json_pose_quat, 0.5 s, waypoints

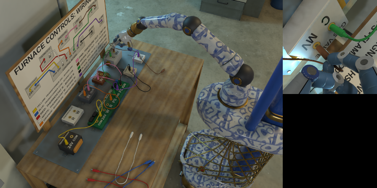R 812 -85 943, 65 23 -72, 70 18 69, 11, tips 0 28 101, 7 0 142, -6 1 141. Base. Camera 132 1041 2071, 26 -58 -77, -91 -41 1
{"arm": {"position": [0.812, -0.085, 0.943], "rotation": [0.204, 0.558, 0.742, 0.311], "gripper": 0.011, "thumb": [0.000, 0.028, 0.101], "index": [0.007, 0.000, 0.142], "middle": [-0.006, 0.001, 0.141]}, "base": [0.000, 0.000, 0.000]}

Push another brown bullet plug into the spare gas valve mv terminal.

{"arm": {"position": [0.804, -0.086, 0.926], "rotation": [0.203, 0.558, 0.743, 0.310], "gripper": 0.013, "thumb": [0.000, 0.029, 0.102], "index": [-0.007, -0.001, 0.134], "middle": [0.008, -0.002, 0.132]}}
